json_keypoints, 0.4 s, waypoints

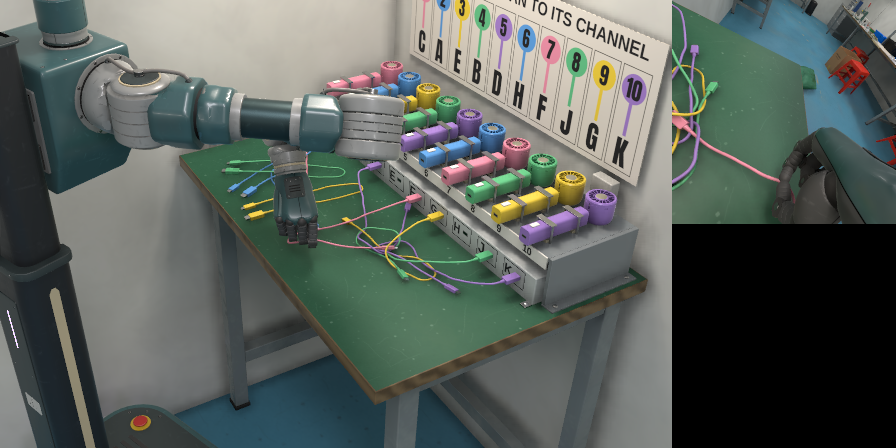R 311 -272 31, 10 -2 -99, -66 -75 -5, 0, tips 18 40 107, 20 51 108, 6 45 63, -10 43 56, -22 42 51. Base. Camera -606 -1108 892, 64 54 -55, 64 -76 0
{"arm": {"points": [299.5, -268.9, 150.3, 317.9, -264.0, 31.4, 304.7, -279.0, 30.4], "thumb": [17.6, 39.8, 107.1], "index": [19.7, 51.1, 108.2], "middle": [6.5, 44.9, 62.6], "ring": [-10.1, 43.4, 55.6], "little": [-22.4, 42.1, 51.0]}, "base": [0.0, 0.0, 0.000]}

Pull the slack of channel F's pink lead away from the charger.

{"arm": {"points": [285.0, -262.4, 127.6, 304.0, -256.8, 8.9, 291.9, -272.7, 7.8], "thumb": [19.2, 50.8, 100.2], "index": [21.1, 41.1, 101.3], "middle": [6.4, 44.6, 62.4], "ring": [-10.2, 43.9, 54.8], "little": [-22.0, 42.0, 51.2]}}
